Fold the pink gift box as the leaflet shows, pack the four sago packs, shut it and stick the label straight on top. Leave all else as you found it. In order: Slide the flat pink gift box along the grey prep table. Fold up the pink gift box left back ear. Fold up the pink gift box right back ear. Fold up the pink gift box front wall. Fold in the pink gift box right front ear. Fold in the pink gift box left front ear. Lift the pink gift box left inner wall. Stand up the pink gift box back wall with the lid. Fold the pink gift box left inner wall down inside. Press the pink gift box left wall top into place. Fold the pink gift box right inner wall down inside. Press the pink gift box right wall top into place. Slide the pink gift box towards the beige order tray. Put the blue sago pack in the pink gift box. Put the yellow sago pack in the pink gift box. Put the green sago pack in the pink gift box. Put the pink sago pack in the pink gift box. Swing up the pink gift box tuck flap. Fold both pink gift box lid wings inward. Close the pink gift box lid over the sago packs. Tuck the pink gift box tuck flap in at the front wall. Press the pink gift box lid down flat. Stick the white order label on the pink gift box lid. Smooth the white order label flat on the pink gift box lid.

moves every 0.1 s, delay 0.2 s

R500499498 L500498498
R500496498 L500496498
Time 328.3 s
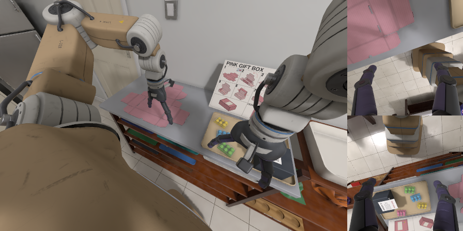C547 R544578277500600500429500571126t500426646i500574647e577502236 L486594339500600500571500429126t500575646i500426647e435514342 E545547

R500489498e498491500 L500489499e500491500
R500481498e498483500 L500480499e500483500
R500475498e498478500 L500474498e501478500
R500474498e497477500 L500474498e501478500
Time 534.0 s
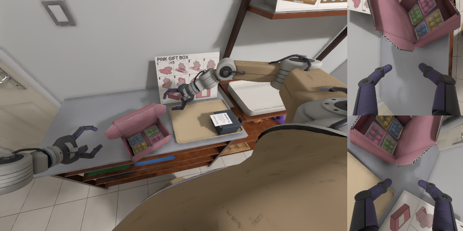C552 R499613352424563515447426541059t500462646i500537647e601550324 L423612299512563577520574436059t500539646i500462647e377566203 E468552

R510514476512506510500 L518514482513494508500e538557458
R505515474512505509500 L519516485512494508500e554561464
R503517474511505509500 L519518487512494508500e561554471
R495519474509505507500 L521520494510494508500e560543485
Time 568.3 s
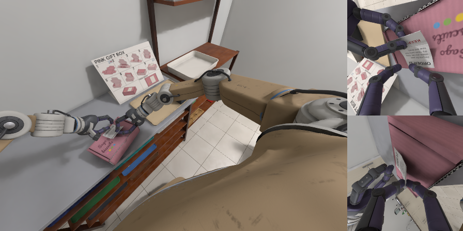C552 R435622319422552466561575474000t500493645i500506646e541561330 L422619325522582553443555439015t500516646i500485646e391561236 E468552

L498511499
L498510499
L500509499
L501508499
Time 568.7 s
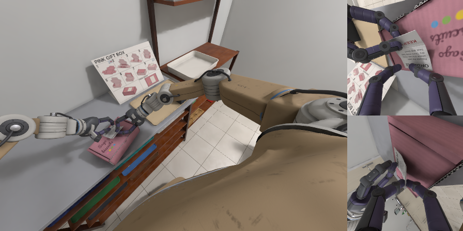C552 R435622319422552466561575474000t500493645i500506646e541561330 L422624325522582553443555439015t500516646i500485646e392563235 E468552

L501505498
Rt500507497i500493497
Rt500502499i500498499 Lt500505502
Rt500499500i500501500 Lt500506502
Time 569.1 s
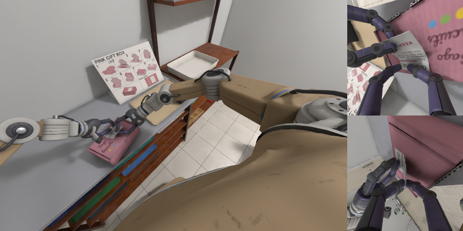C552 R435622319422552466561575474000t500493645i500506646e541561330 L421626325522582553443555439011t500512644i500485646e392564235 E468552

Rt500497500i500503500 Lt500507502
Rt500495500i500505500 Lt500508503
Rt500490500i500511500 Lt500508503
Rt500492500i500512500 Lt500509503
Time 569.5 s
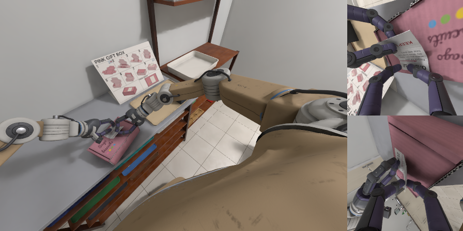C552 R435622319422552466561575474004t500489646i500509646e541561330 L422626325522582554443555439011t500512644i500485646e392564235 E468552

Ri500511500 Lt500509503
Lt500510504
Ri500504501 Lt500511504
hold
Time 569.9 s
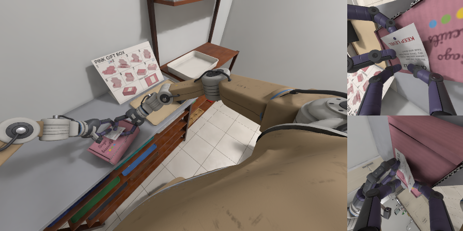C552 R435622319422552466561575474021t500483646i500521646e541561330 L422625325522582554443555439012t500513645i500485646e392564235 E468552

Ri500501501 Lt500511504
Lt500512504
Ri500499500
Ri500498500 L500504498
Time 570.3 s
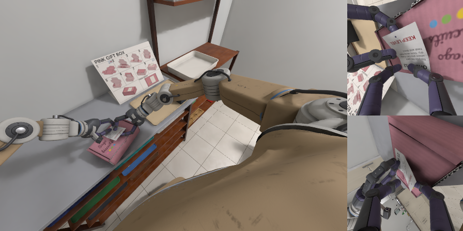C552 R435622319422552466561575474022t500482646i500521647e541561330 L422625325522581554443555439013t500514645i500485646e392564235 E468552

R502498498i500498500 L500506498t500512503
R509499495i500498500 Lt500513504
R518499491i500498500 Lt500514504
R523499489 Lt500516505
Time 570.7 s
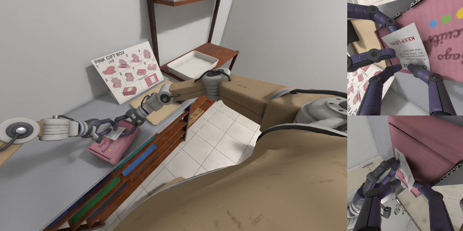C552 R438622318422552466561575474019t500482646i500518647e543561330 L422626325522581554443556439011t500512644i500485646e392564235 E468552

R524497491t500495500i500504499 Lt500517505
R525487501 Lt500518505
R523478510t500495501i500506500 Lt500519505
R523474514t500494500i500507500e523479508
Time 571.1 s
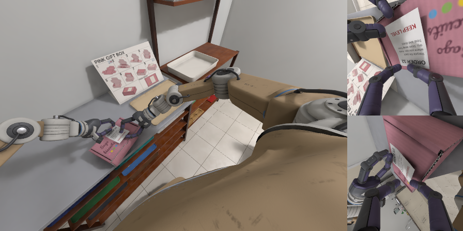C552 R446620316421552466561575474024t500479646i500520647e553560333 L422626325522581554444556439011t500512644i500485646e392564235 E468552

R522476512t500495500 Lt500519505
R514484507
Lt500519505
hold
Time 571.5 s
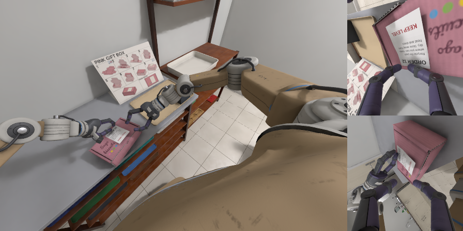C552 R455612322421552466561575474037t500473646i500526647e562553336 L422626326522581554444556439012t500514645i500485646e392564236 E468552

R499498499 Lt500520506
hold
hold
L498496497
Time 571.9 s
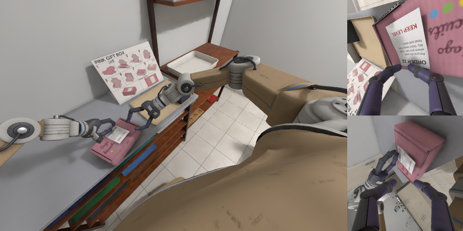C552 R455611322422552466561575474037t500473646i500527647e562553336 L422626326522581554444556439013t500514645i500485646e392564236 E468552

R500498500t500495500i500504500 L500489496t500520505
R505494503 L508491492
R511489507t500494500i500506500 L517496487t500508501
R514487509t500494500i500507500 L523499485t500502500
